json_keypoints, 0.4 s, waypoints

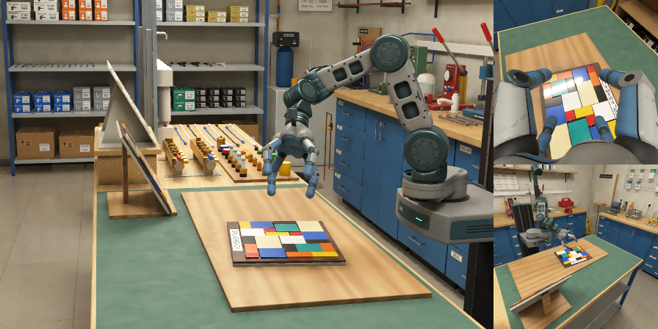R 570 164 170, 29 63 -72, 43 -76 -49, 116, tips 0 -68 157, 67 0 158, 0 67 158, -67 0 158. Base. Camera 1061 1698 563, -24 -95 -22, -97 24 1
{"arm": {"points": [534.9, 88.2, 255.6, 541.0, 215.6, 203.2, 599.3, 112.8, 136.1], "thumb": [0.0, -68.0, 157.4], "index": [67.1, 0.0, 157.7], "middle": [0.0, 67.0, 157.6], "ring": [-67.0, 0.0, 157.6]}, "base": [0.0, 0.0, 0.000]}

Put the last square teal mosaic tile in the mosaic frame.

{"arm": {"points": [533.6, 131.5, 317.2, 561.5, 260.8, 262.1, 600.1, 126.8, 190.3], "thumb": [0.0, -77.8, 157.4], "index": [78.2, 0.0, 157.7], "middle": [0.0, 78.3, 157.6], "ring": [-78.1, 0.0, 157.6]}}
